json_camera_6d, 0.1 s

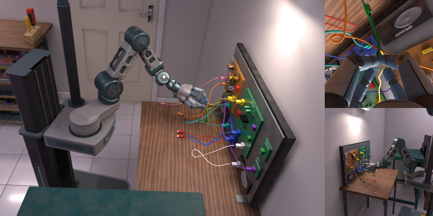R 220 -22 1495, 85 51 14, 52 -75 -41, 18, tips 0 -11 158, 14 0 159, 0 26 158, -25 0 157. Base. Camera 1068, 9 -78 -62
{"arm": {"position": [0.220, -0.022, 1.495], "rotation": [0.107, -0.424, 0.899, 0.521, -0.747, -0.414], "gripper": 0.018, "thumb": [0.000, -0.011, 0.158], "index": [0.014, 0.000, 0.159], "middle": [0.000, 0.026, 0.158], "ring": [-0.025, 0.000, 0.157]}, "base": [0.000, 0.000, 0.000]}

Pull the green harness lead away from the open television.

{"arm": {"position": [0.197, -0.030, 1.499], "rotation": [0.032, -0.378, 0.925, 0.602, -0.732, -0.320], "gripper": 0.016, "thumb": [0.000, -0.009, 0.158], "index": [0.007, 0.000, 0.156], "middle": [0.000, 0.026, 0.157], "ring": [-0.026, 0.000, 0.157]}, "base": [0.000, 0.000, 0.000]}
